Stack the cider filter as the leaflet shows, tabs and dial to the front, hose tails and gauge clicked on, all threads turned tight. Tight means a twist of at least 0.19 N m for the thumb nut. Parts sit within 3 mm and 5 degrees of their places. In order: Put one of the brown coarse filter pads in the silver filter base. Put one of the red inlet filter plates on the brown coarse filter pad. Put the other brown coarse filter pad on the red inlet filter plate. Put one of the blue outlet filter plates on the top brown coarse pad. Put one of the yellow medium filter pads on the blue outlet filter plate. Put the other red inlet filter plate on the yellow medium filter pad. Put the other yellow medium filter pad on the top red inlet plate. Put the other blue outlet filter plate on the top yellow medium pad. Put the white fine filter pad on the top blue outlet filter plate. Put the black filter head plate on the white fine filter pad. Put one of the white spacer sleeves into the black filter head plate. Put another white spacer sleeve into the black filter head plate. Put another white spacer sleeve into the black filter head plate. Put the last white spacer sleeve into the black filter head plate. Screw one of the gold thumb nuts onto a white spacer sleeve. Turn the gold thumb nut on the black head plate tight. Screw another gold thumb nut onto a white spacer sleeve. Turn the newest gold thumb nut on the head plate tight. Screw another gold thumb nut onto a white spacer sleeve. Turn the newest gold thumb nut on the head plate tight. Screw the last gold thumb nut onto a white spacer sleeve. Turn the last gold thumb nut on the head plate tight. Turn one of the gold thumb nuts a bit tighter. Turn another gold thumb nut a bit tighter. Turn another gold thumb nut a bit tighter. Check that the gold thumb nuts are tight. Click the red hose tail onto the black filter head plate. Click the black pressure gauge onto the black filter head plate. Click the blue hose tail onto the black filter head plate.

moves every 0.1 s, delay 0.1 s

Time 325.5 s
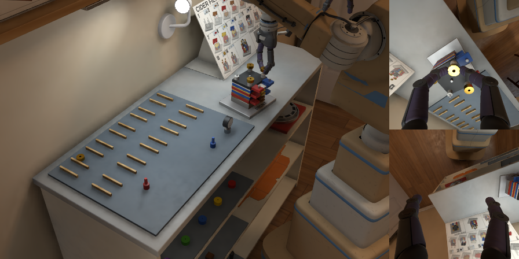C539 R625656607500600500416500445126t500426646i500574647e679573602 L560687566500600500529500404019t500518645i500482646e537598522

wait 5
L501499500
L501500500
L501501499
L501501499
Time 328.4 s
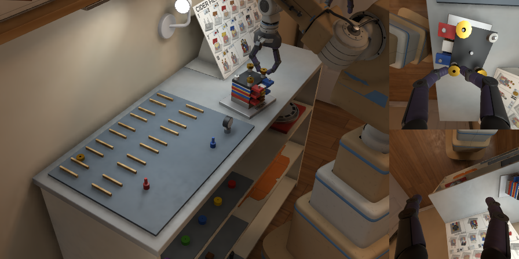C539 R625656607500600500416500445126t500426646i500574647e679573602 L560689567500600500424500565019t500518645i500483646e542590523

L500499498500552500500e500502501
L500499498500552500500
L500499498500552500500e499505502
L500499498500553501500
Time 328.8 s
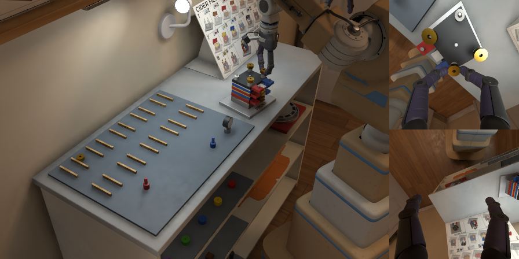C539 R625656607500600500416500446126t500426646i500574647e679573602 L560689567500600500483500598019t500518646i500483646e542589523

L500499498500551501500e501502502
L500499499500551500500
L500499499500551500500e501500501
L500499499500552500500e499503501
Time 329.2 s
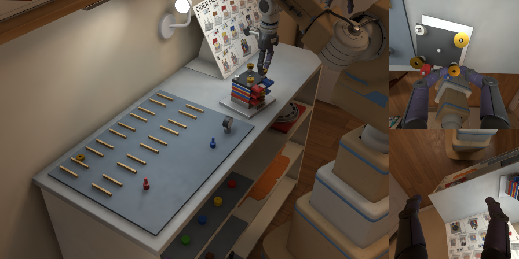C539 R625656607500600500416500445126t500426646i500574647e679573602 L560689567500600500557500582019t500518646i500483646e542589523

L500499499500551500500
L500499499500552500500e500502501
L500499499500553500500
L500499499500552500500
